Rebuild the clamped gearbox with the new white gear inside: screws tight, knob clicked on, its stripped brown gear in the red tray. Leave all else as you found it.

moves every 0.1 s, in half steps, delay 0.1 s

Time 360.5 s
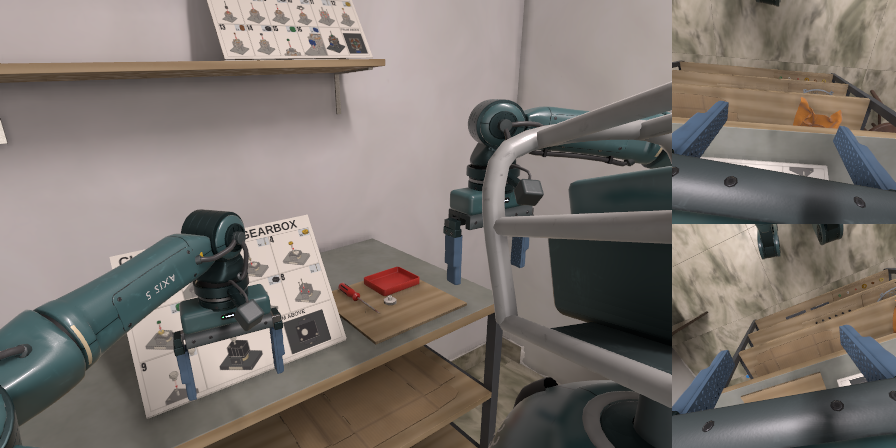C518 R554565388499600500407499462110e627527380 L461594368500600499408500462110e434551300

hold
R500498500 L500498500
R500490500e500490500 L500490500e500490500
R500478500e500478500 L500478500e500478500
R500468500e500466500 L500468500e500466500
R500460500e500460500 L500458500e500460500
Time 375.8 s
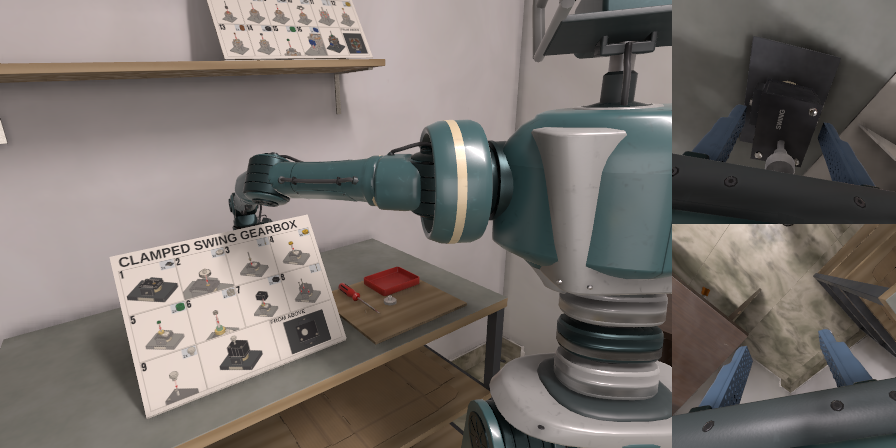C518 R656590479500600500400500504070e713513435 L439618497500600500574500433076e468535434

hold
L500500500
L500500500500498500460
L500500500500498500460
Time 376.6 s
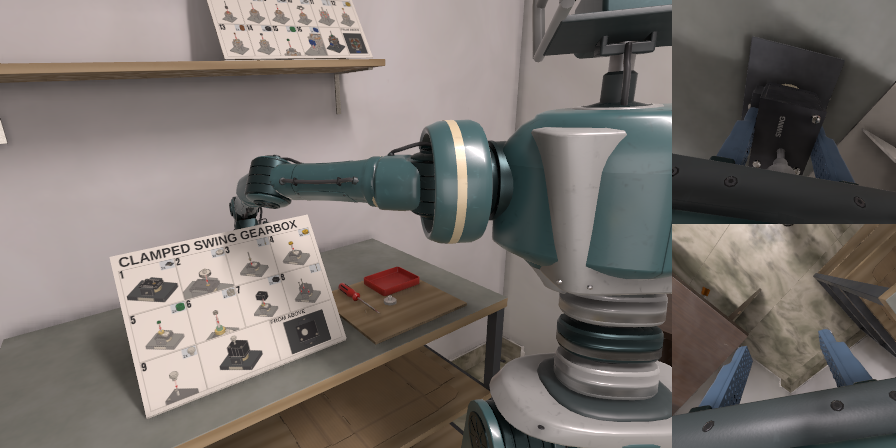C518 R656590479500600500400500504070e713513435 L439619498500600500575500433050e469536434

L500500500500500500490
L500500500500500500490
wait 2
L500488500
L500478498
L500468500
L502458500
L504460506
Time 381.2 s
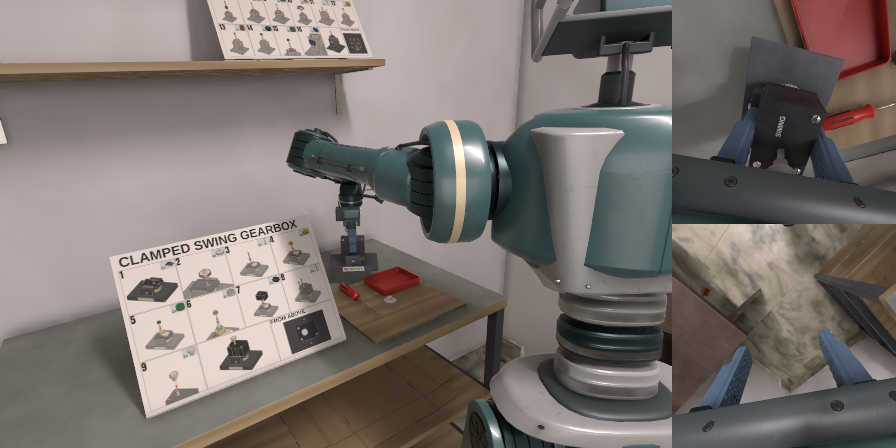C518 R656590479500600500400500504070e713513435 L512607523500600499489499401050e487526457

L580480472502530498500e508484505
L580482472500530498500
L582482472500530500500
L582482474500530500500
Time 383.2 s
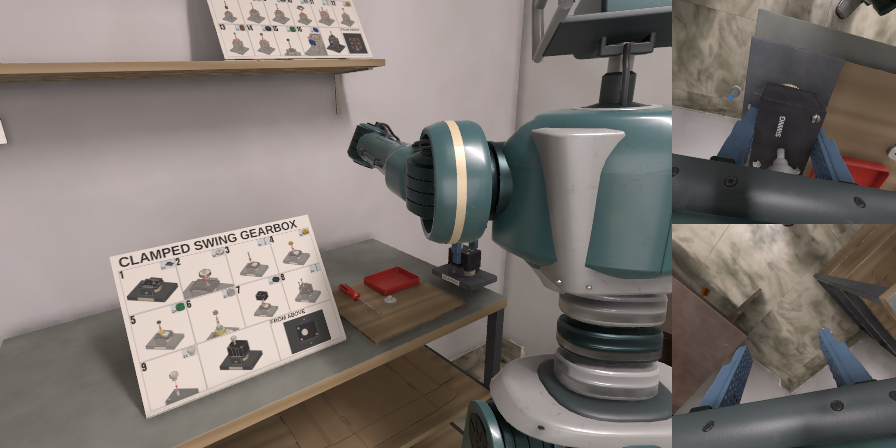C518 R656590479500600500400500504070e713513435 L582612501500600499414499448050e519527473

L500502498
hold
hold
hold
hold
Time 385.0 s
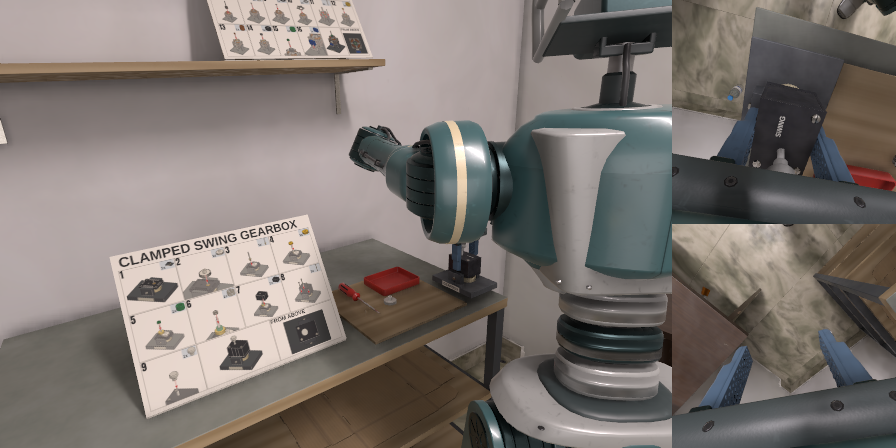C518 R656590479500600500400500504070e713513435 L582616501500600499414500448050e519529473

L498494498
L500496498
L500496498
L502496498
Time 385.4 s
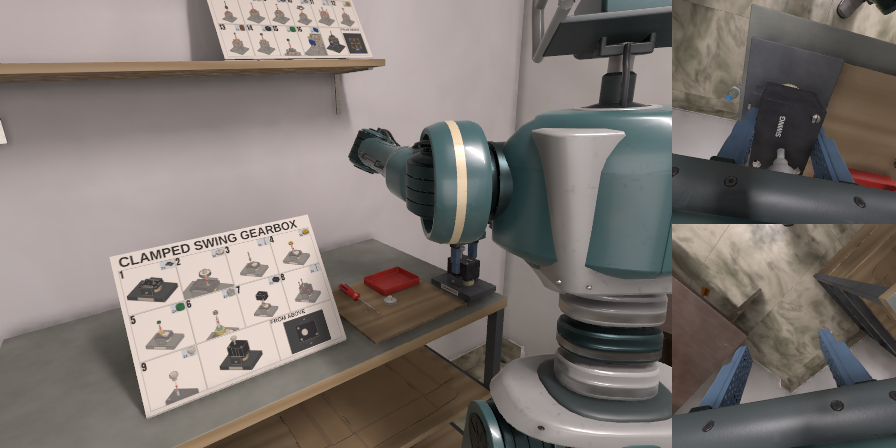C518 R656590479500600500400500504070e713513435 L581618500500600499414500448050e519530473

L500494500
L502494498
L500498498
L500504498
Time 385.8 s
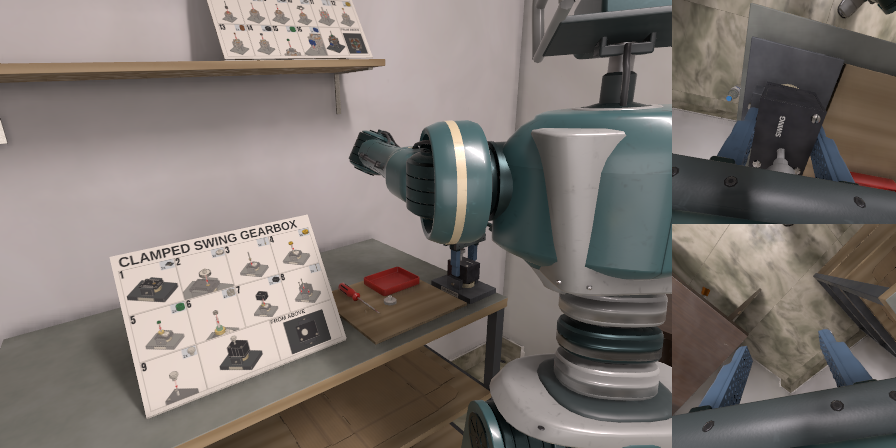C518 R656590479500600500400500504070e713513435 L581619500500600500414500448050e519531473

L500508498
L500486500
hold
hold
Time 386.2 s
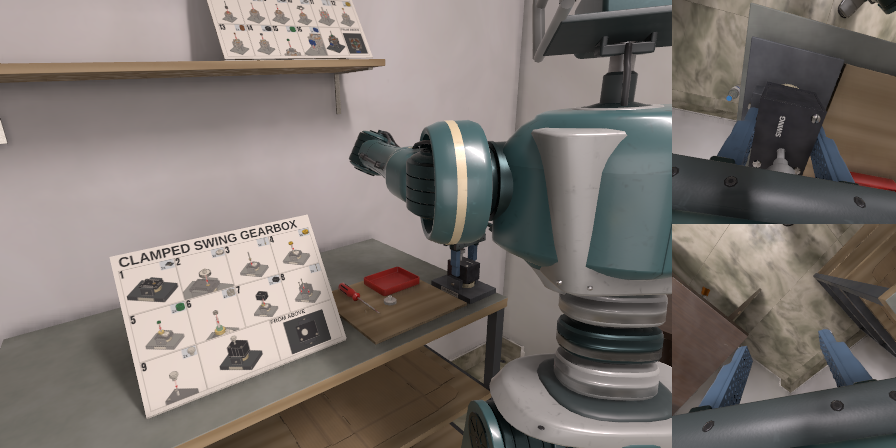C518 R656590479500600500400500504070e713513435 L581619500500600500414500448050e519531473

hold
hold
L502486498
L500486498
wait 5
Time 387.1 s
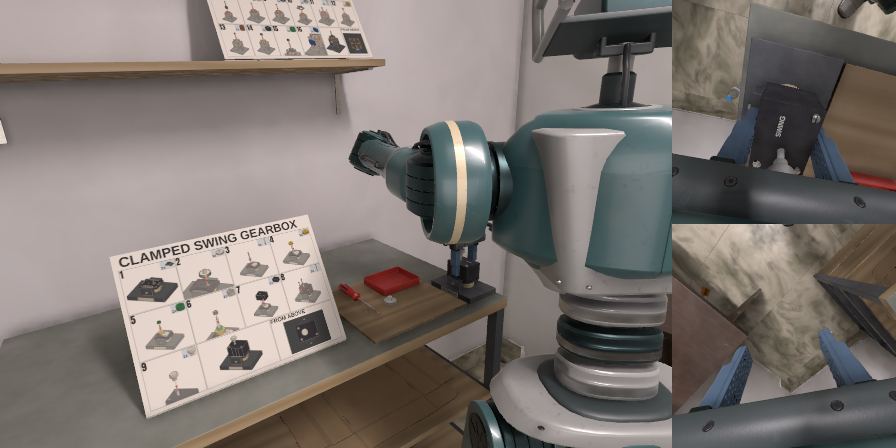C518 R656590479500600500400500504070e713513435 L581619500500600499414500448050e519531473

hold
hold
L500498498500500500524
hold
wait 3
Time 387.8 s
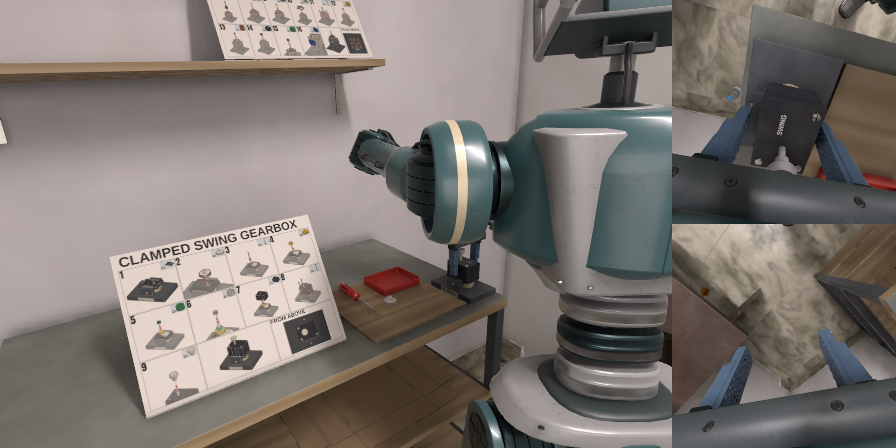C518 R656590478500600500400500504070e713513435 L582618501500600500414500448074e519531473

hold
hold
L500484500
L502460500500500500486
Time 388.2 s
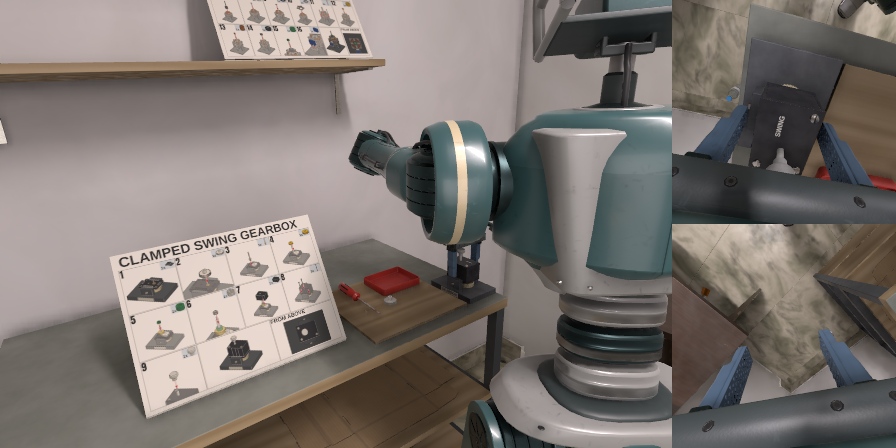C518 R656590479500600500400500504070e713513435 L581618500500600499414500448074e519530473

L500430500
L498408502
L496412506
L495432510500500502500
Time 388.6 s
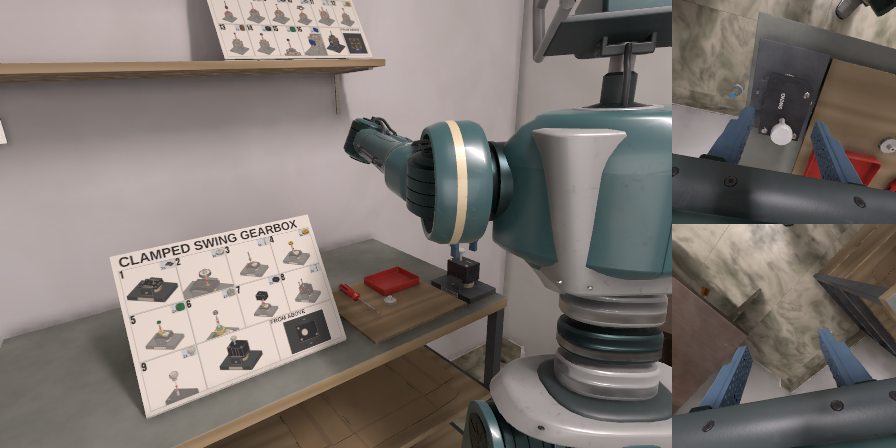C518 R656590478500600500400500504070e713513435 L581601501500600500414500448060e516522472

L495460508
L498482504
hold
hold
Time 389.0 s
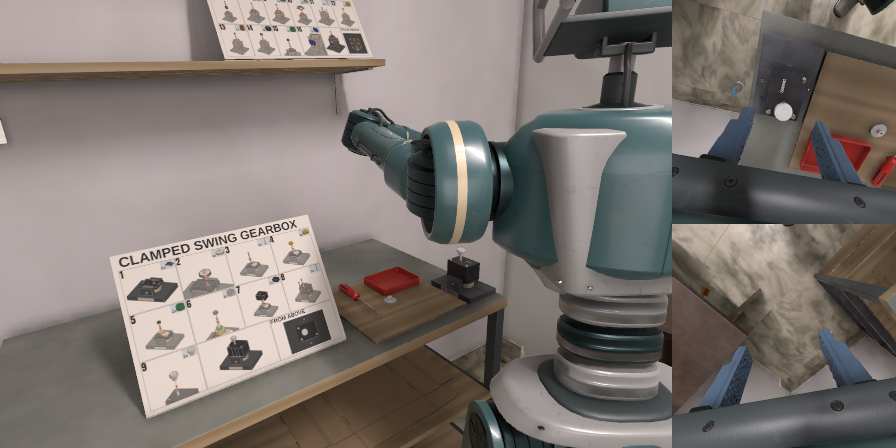C518 R656590479500600500400500504070e713513435 L580596502499600500414499448060e515519471

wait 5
L500502502
hold
hold
hold
L498520502502500500480
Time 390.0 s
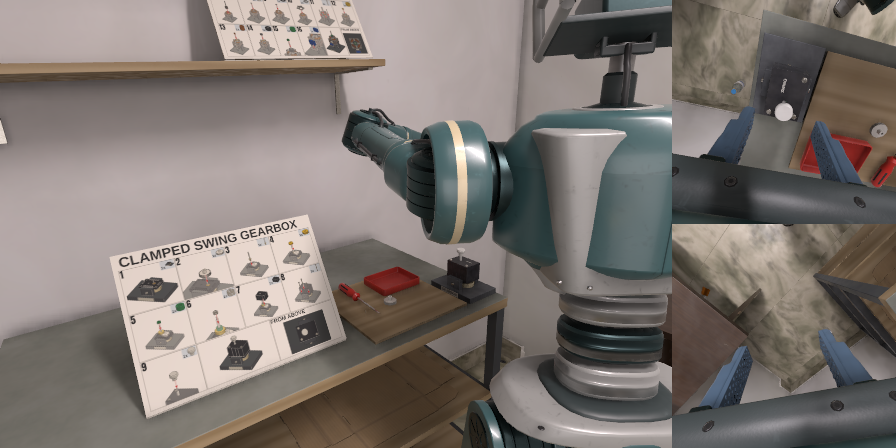C518 R656590479500600500400500504070e713513435 L580596502499600500414499448060e516520471

L496540504
L496550504500500498500
L498542504e504518504
L498526500
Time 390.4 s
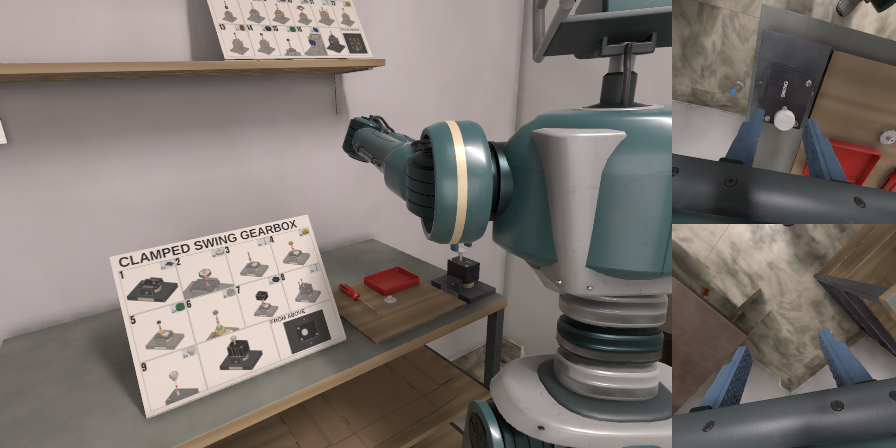C518 R656590479500600500400500504070e713513435 L580604503500600500414500448040e516523472

hold
L500500500
L500500500500500500460
hold
hold
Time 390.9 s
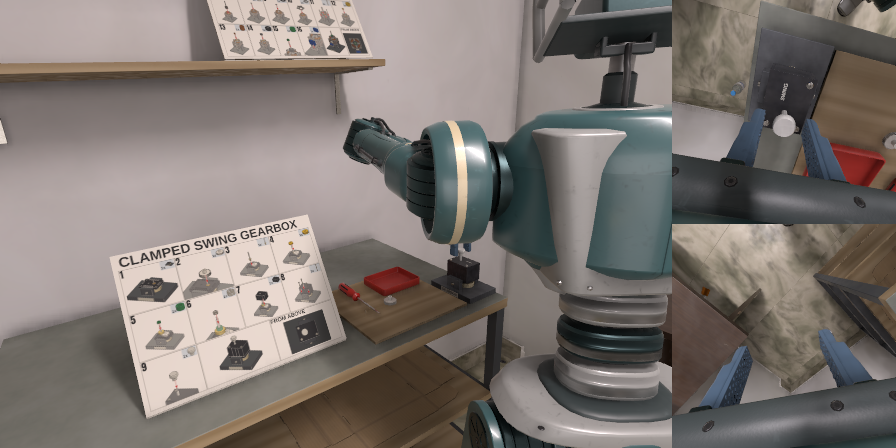C518 R656590479500600500400500504070e713513435 L580606503500600500414501448038e516524472

hold
hold
hold
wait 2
L500486500
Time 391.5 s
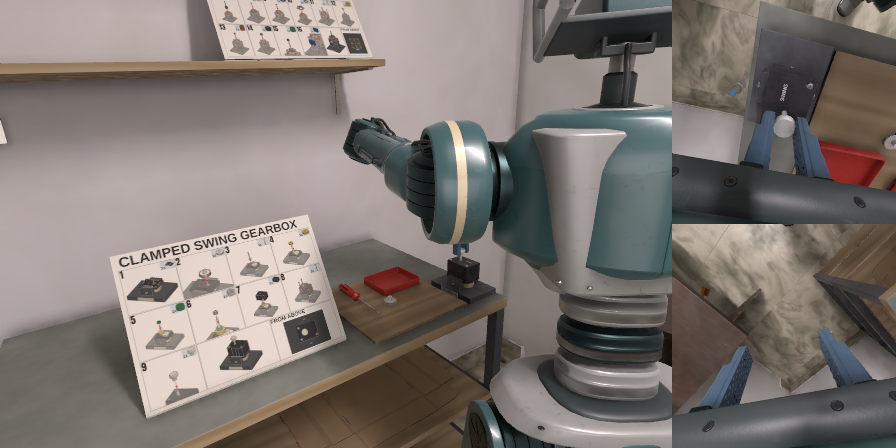C518 R656590479500600500400500504070e713513435 L580606503500600500414501448021e516524472

L500474500
L502466502
L500472500
L500484500
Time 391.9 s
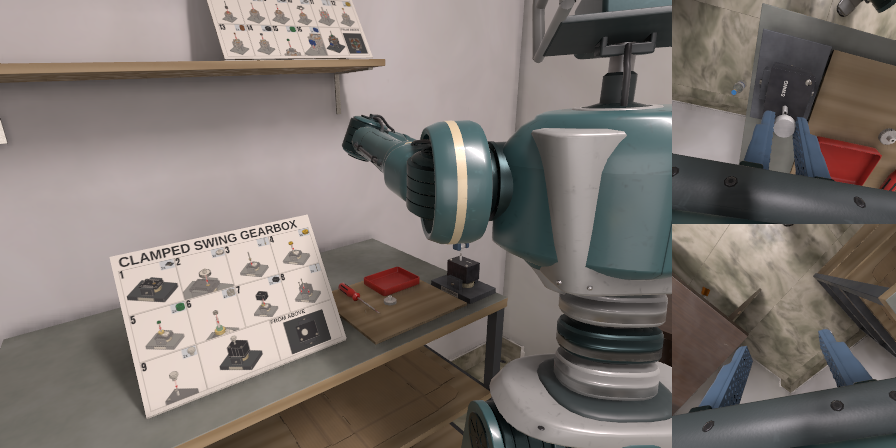C518 R656589478500600500400500504070e713513435 L580601503501600501414501448021e516522471

hold
hold
L487500485
L471500466
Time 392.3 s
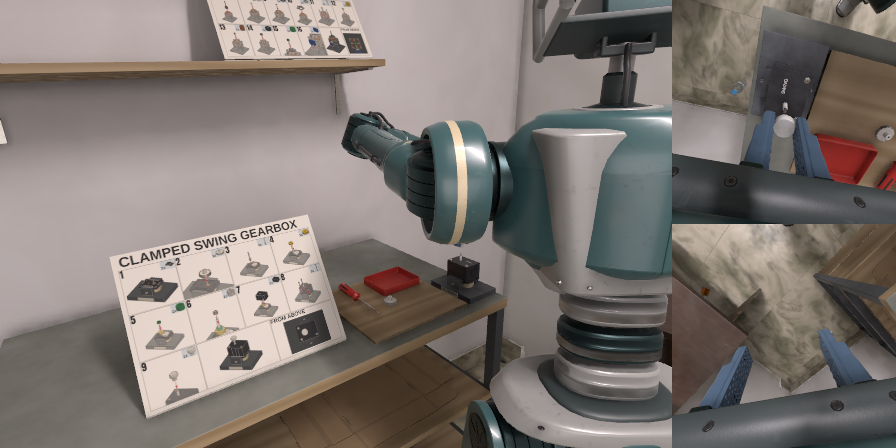C518 R656590479500600500400500504070e713513435 L580600503500600500414501448021e515521471

L452500445
L441504432
L437512426
L441528430e444496470
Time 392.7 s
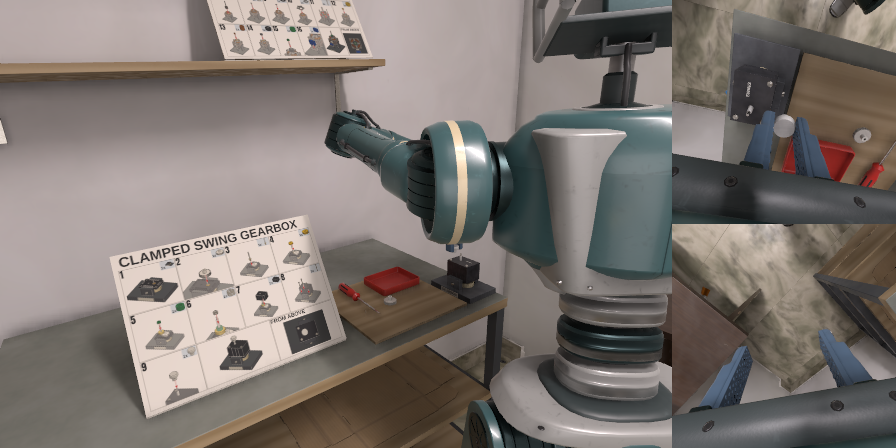C518 R656590479500600500400500504070e713513435 L570600491501600501414501448021e501520465

L452552441e458512479
L463574457
L478590475
L489592491
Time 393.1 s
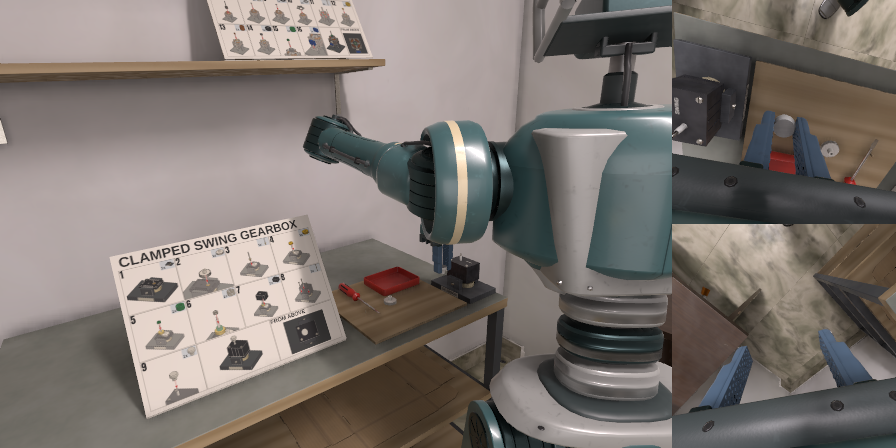C518 R656590478500600500400500504070e713513435 L560612479500600500414500448021e495525462

L498576496
L500552500
L500528500
hold
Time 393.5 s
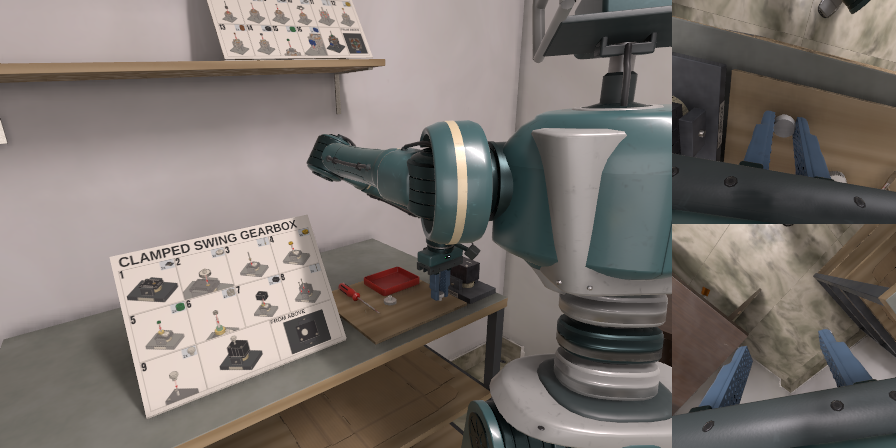C518 R656590479500600500400500504070e713513435 L560627478500600500414500448021e497532464

hold
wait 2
L500500502
L500504502
L500510500
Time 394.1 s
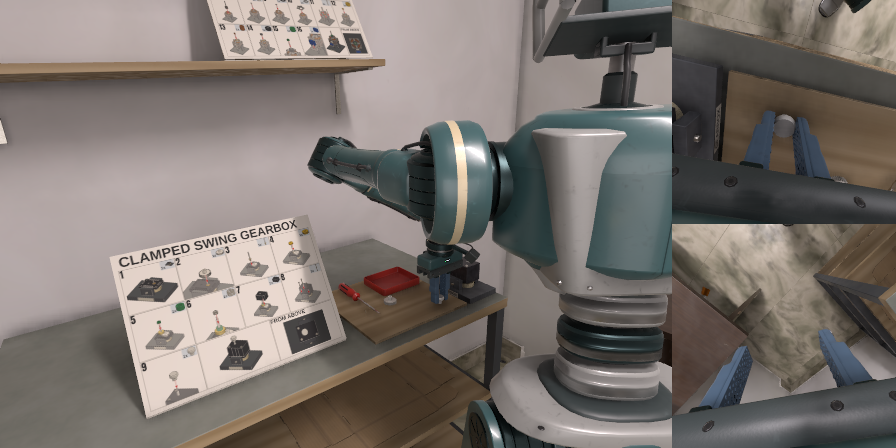C518 R656590479500600500400500504070e713513435 L560627479500600500415501448021e497532464

L500512500
L500510500
L500500500
hold
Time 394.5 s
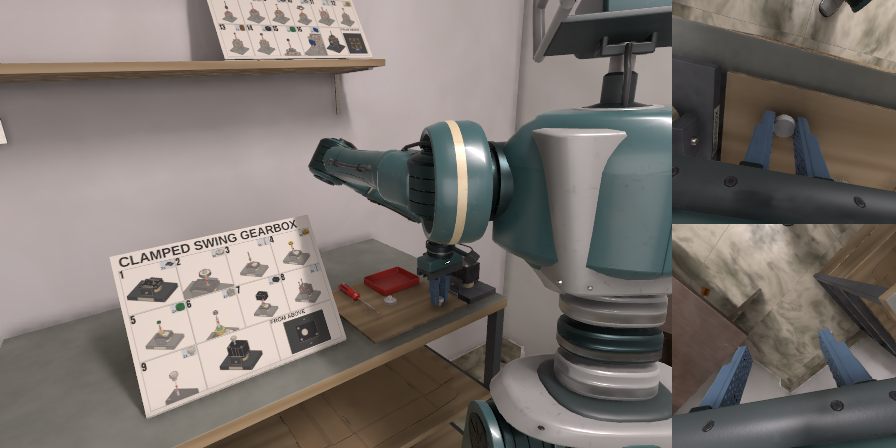C518 R656589478500600500400500504070e713513435 L560629479500600500415501448021e497533464

hold
hold
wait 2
L500500500500500500517
hold
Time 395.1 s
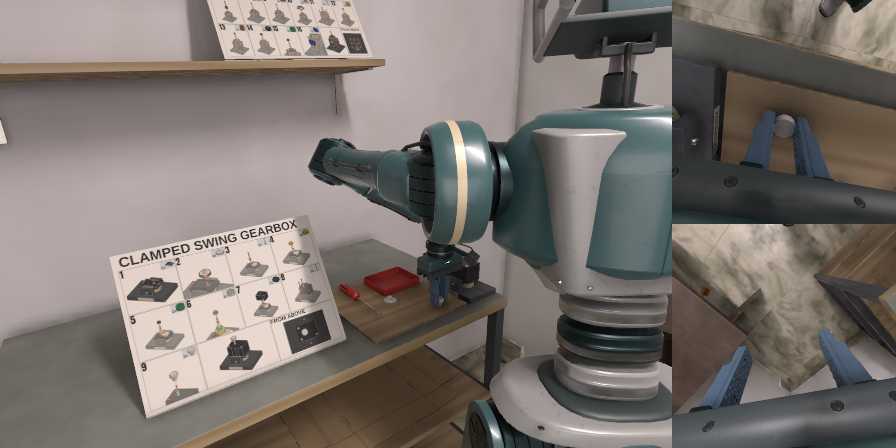C518 R656590479500600500400500504070e713513435 L560629479500600500414501448021e497533464

hold
hold
L500498500
L500480500
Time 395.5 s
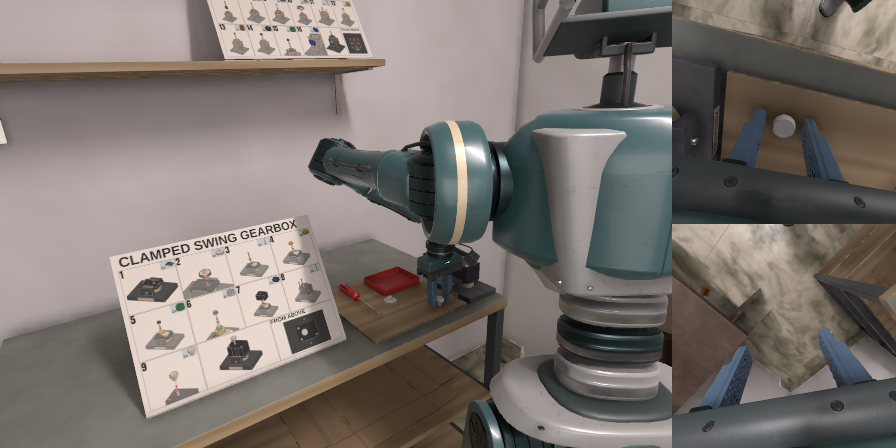C518 R656590479500600500400500504070e713513435 L560629479500600500414501448038e497533464

L500454500
L504426502
L508410503500502502475
L519416513500526502500
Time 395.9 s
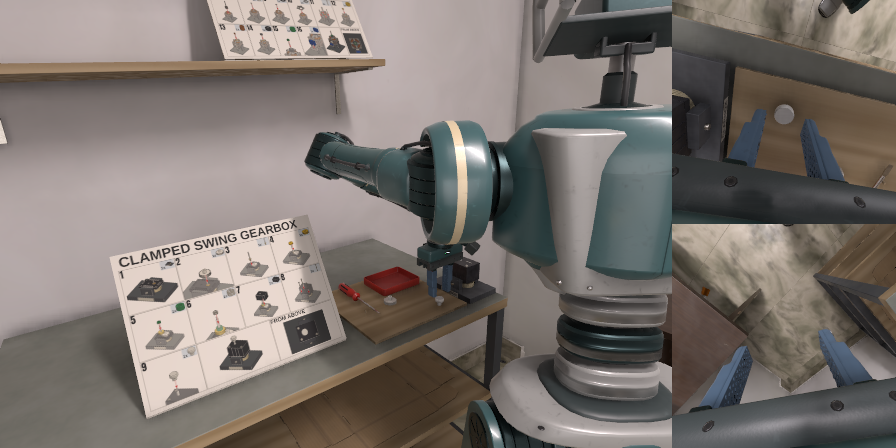C518 R656590479500600500400500504070e713513435 L560617479500600501414501448038e495526462

L531436520500554500500
L542462527498584500500e537478517
L548480533500604502500
L555490536500614502500
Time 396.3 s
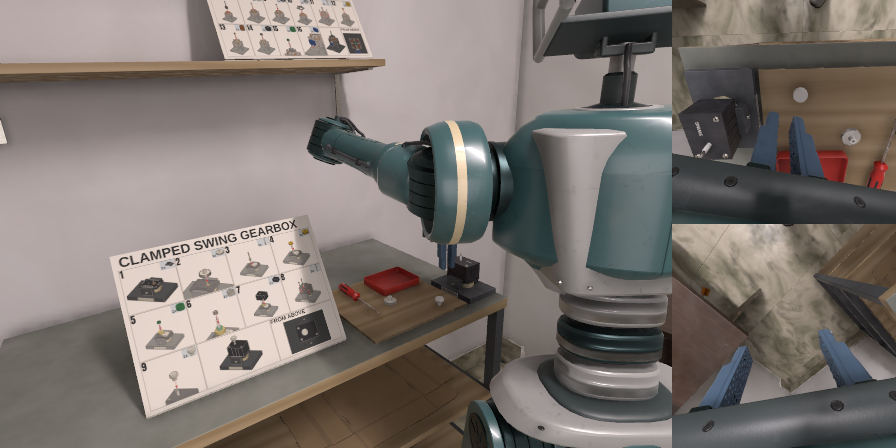C518 R656590478500600500400500504070e713513435 L566606482501600500402501481013e499521464

L559498536500616502500
L555504534500608502500
L544512529500598500500e547512519
L527522518500578500500
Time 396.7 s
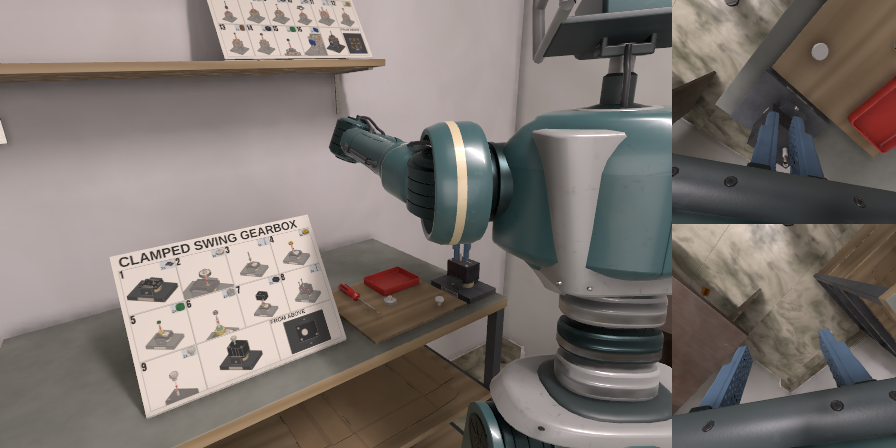C518 R656590479500600500400500504070e713513435 L578605491500600500424500565013e512524471

L511530509502558500500
L502522502502532500500
L500508500
hold
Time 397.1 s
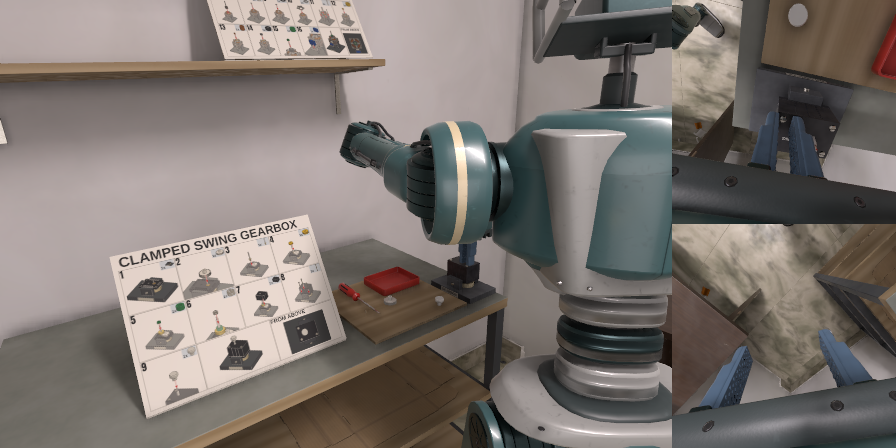C518 R656590479500600500400500504070e713513435 L581610493500600500451500587013e514526472

hold
hold
L500500500
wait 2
L500500500500506500500
L500502500500516500500
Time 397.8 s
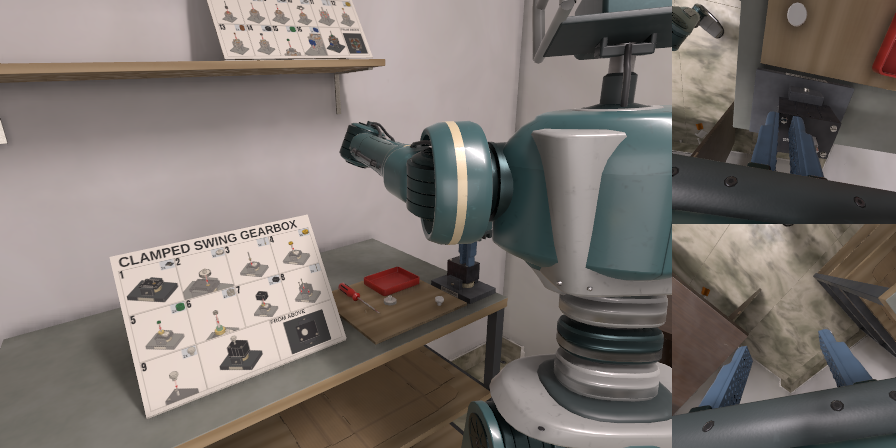C518 R656590479500600500400500504070e713513435 L581610493500600501452500588013e514526472

L502506500500520500500
L502510500
L500512500
L498508500
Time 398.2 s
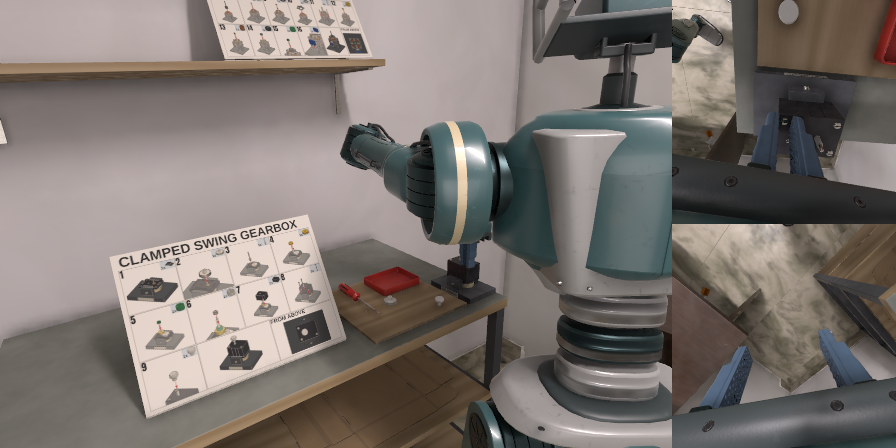C518 R656590479500600500400500504070e713513435 L581611493500600501461500592013e514527472

L500500500
hold
hold
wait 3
L498500500500454500495
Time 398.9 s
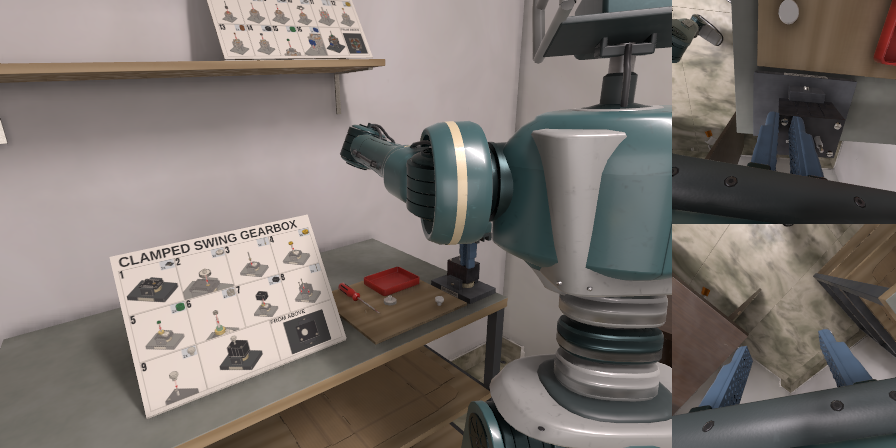C518 R656590478500600500400500504070e713513435 L581611493500600501460500592013e515527472

L498500500500406498500
L500500500500386498500
L502500500500384498497e502492500
L500500498500384498500
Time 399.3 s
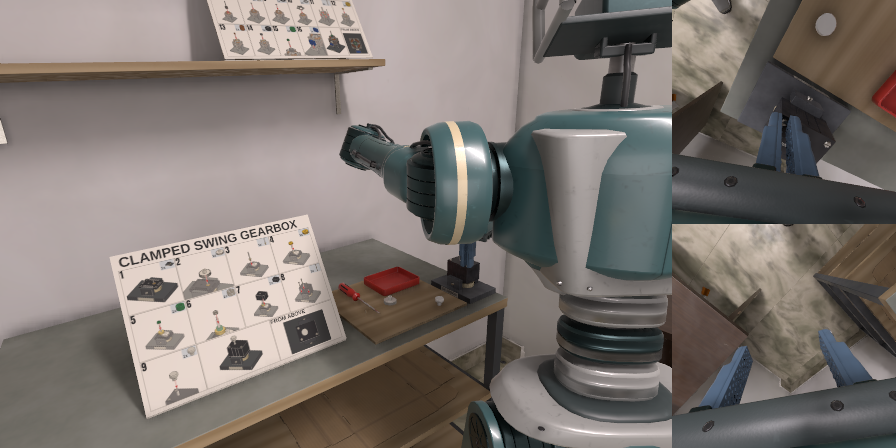C518 R656590479500600500400500504070e713513435 L581611493500600501419500558007e514527472

L502500498500384498500
L502500498498384498507
L502500498498384498500
L502500498500382498500e502492500
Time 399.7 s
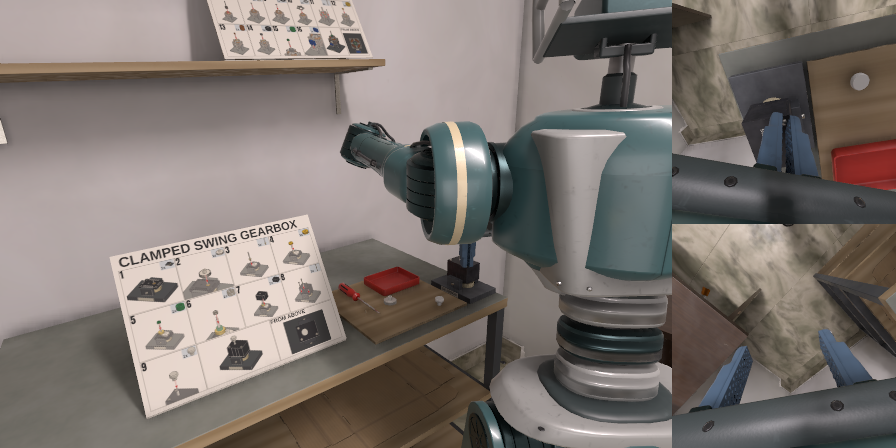C518 R656590479500600500400500504070e713513435 L581611493500600501405500469006e515527472

L502500498500382498500
L502500498500384498500
L504500500500384498500
L504500500500384498500e502494500
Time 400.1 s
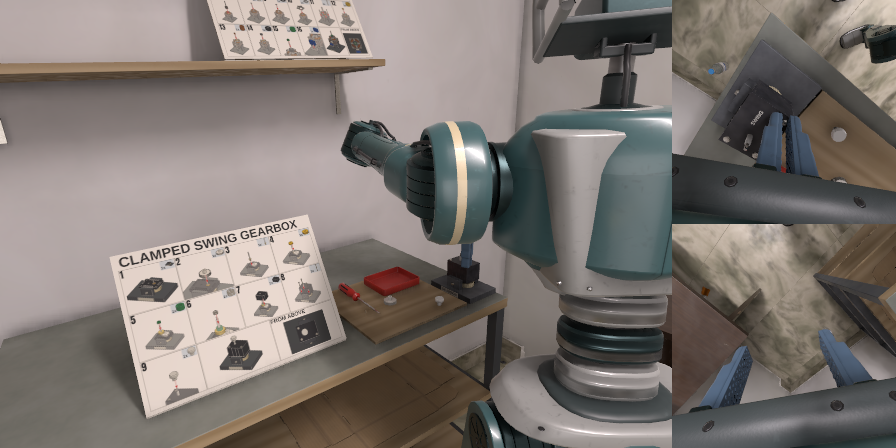C518 R656589479500600500400500504070e713513435 L581611493499600501461500408006e515526472

L504500500500386496500
L504500500500384496500
L504500500500384498500e502492500
L502500500500382498500
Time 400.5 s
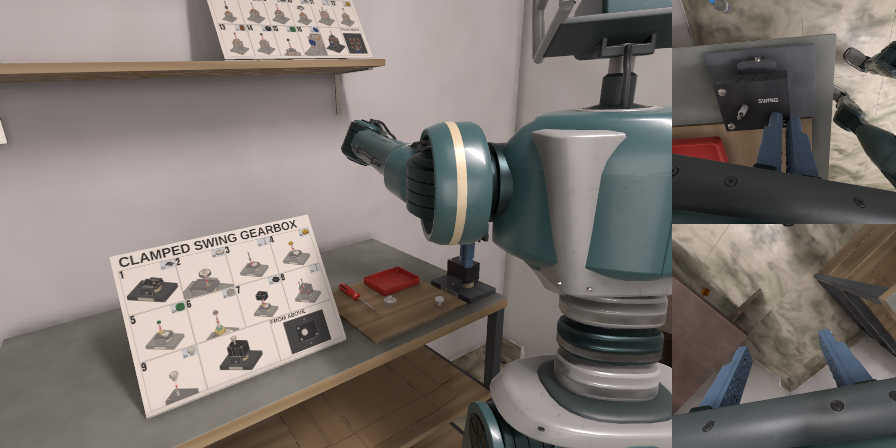C518 R656590478500600500400500504070e713513435 L581611492500600500533500406006e515525472

L502500502502384498500
L502500502502384498500
L502500502500386498500e504492500
L502500502500384498500
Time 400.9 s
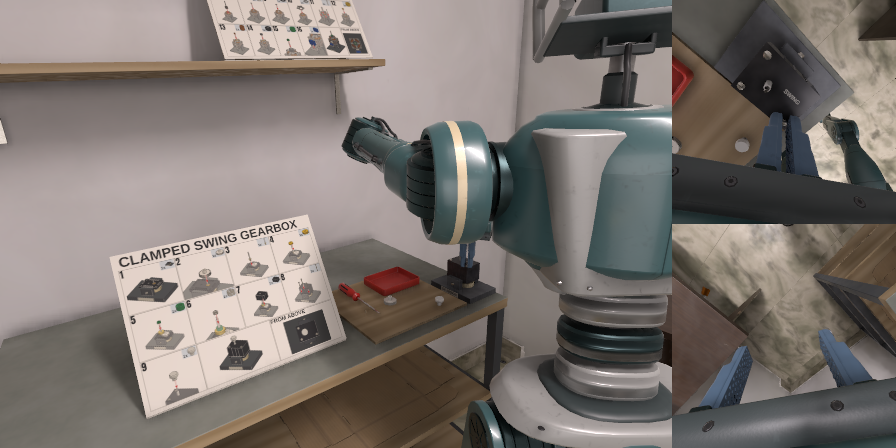C518 R656589478500600500400500504070e713513435 L581611492500600501593500462006e516524472

L502500502500382498500
L502500502500384498500
L502500502500384498500e510490501
L502500502500382500500
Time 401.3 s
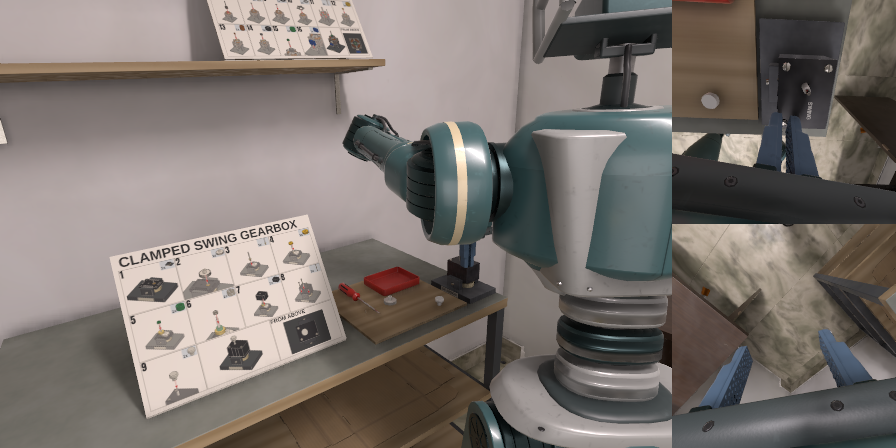C518 R656589478500600500400500504070e713513435 L581611492500600500590500544006e516522472

L502500502500384500500
L500500502500382498500
L500500500502390498500
L500500500500430498500
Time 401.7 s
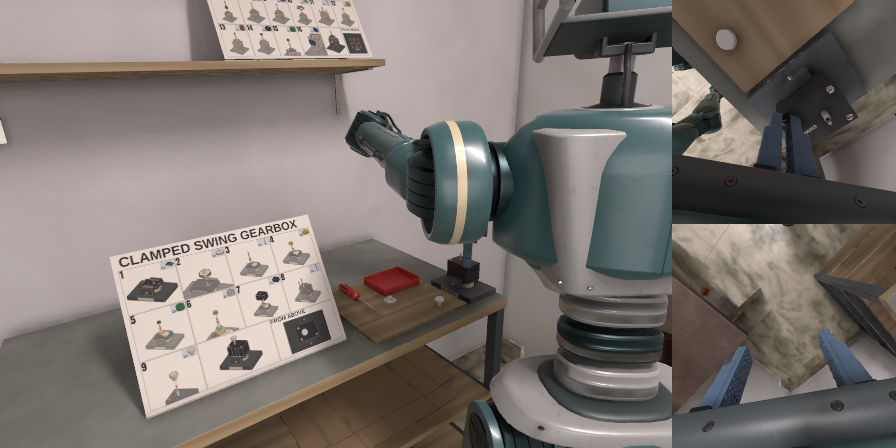C518 R656590478500600500400500504070e713513435 L581611492500600500526500597006e518520472

L500500500500480500510
L500500500500542500507
L500500500500590502500e500502500
L500502500500612502500
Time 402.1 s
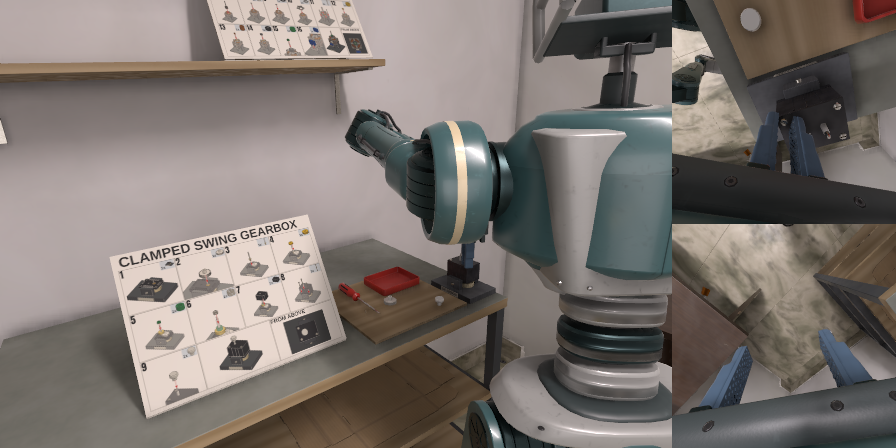C518 R656590479500600500400500504070e713513435 L581611492500600501517499598013e518520472

L500500500500616502500
L500500500500616502500
L500500500500616500500
L500502500500618500500e498504500
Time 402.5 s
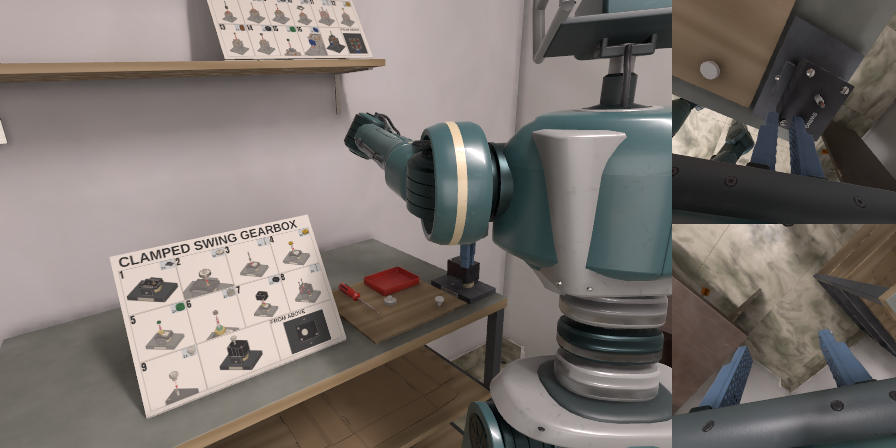C518 R656589479500600500400500504070e713513435 L581611492500600501585500553013e517523472

L500500500500618502500
L500500500500618502500
L500500500500616502500
L500500502500616500500
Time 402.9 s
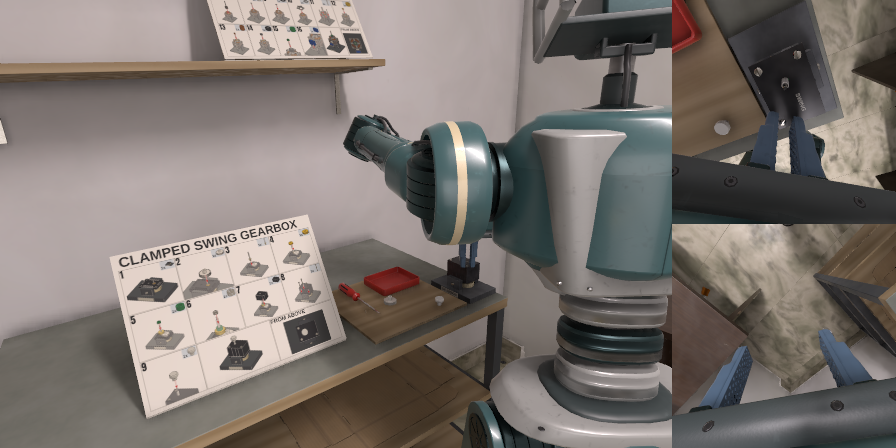C518 R656590479500600500400500504070e713513435 L581611492500600500598500481013e516523472

L500500500500614500500
L500500500500616502500e498504500
L500500500500618502500
L500500500500618500500
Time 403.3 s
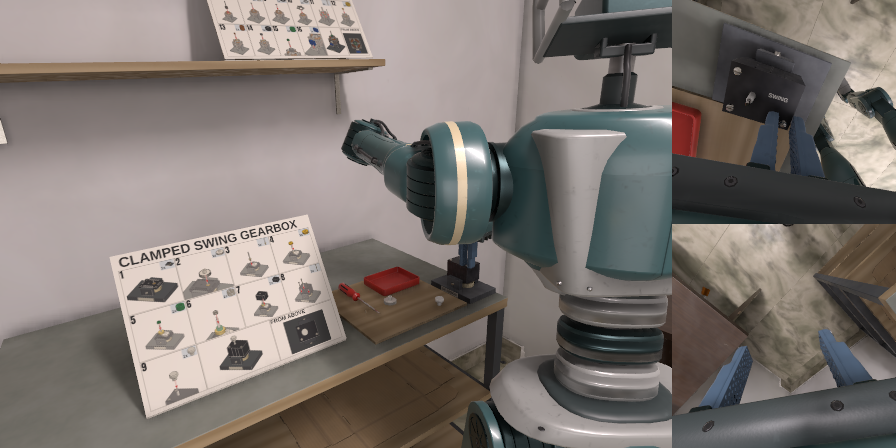C518 R656589479500600500400500504070e713513435 L581611492500600500551500414013e516525472

L500500500500616500500e500500500
L500500500500614502500
L500500500500616502500
L500502500500618500500
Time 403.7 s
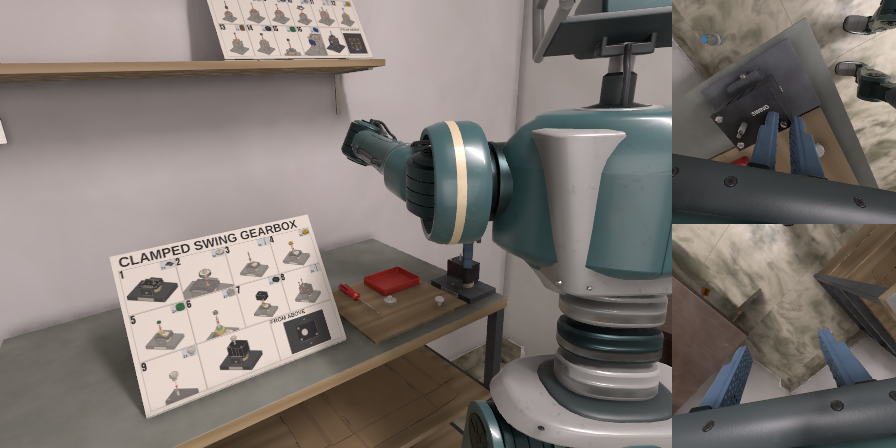C518 R656589479500600500400500504070e713513435 L581611493500600500470500405013e515525472

L500500500500616500500
L500500500500618502500
L500500500500618502500e500500500
L500500500500618502500
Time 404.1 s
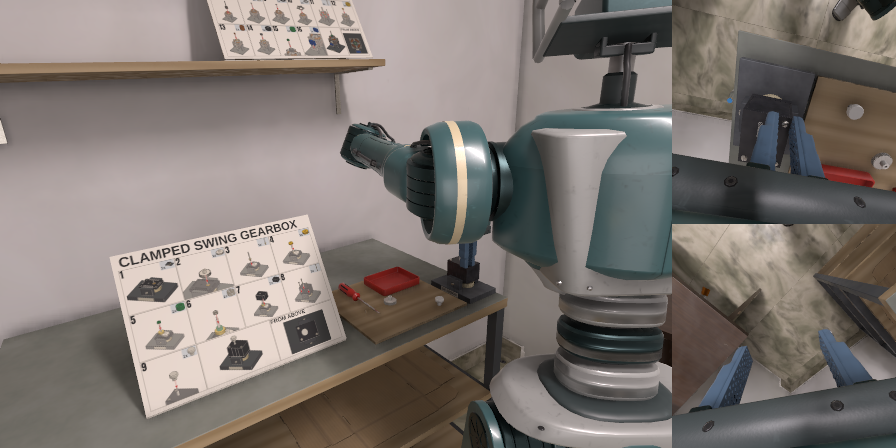C518 R656590479500600500400500504070e713513435 L581611492500600500405500470013e515527472

L500500500500616502500
L500500500500616502500
L500500500500616500500e500500500
L500500500500618500500
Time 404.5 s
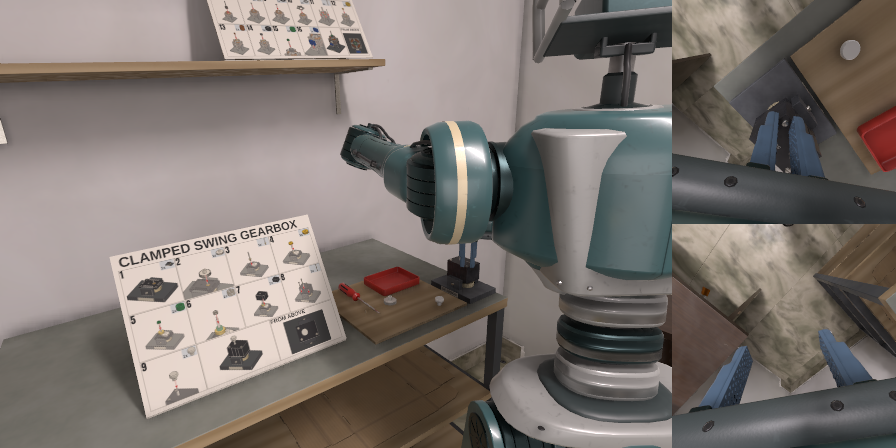C518 R656590479500600500400500504070e713513435 L581611493500600501414500551013e514527472

L500500500500610502500
L500500500500568502500
L500500500500526500500
hold
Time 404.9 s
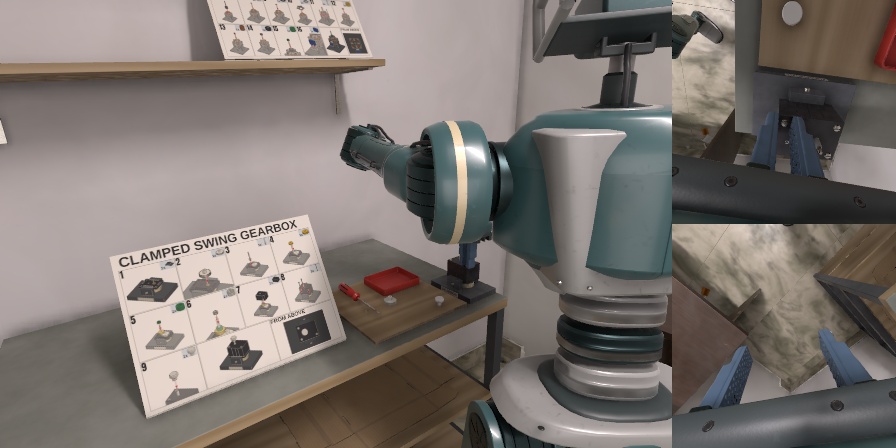C518 R656590479500600500400500504070e713513435 L581611493500600500461500592013e514528472

hold
hold
L500500500500452500494
L500500500500406500500e502492500
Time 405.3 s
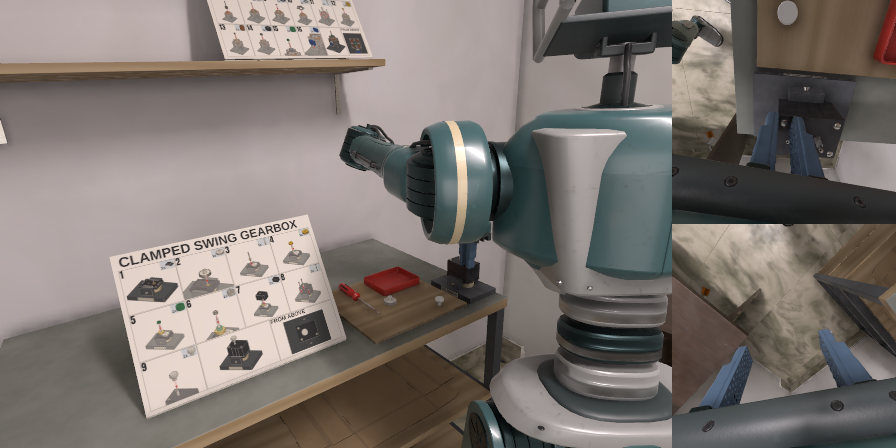C518 R656590479500600500400500504070e713513435 L581611492500600500450500587011e514528472

L500500500500386498500
L502500500500384498497
L502500500500384498500
L502500500500384498500e502492500
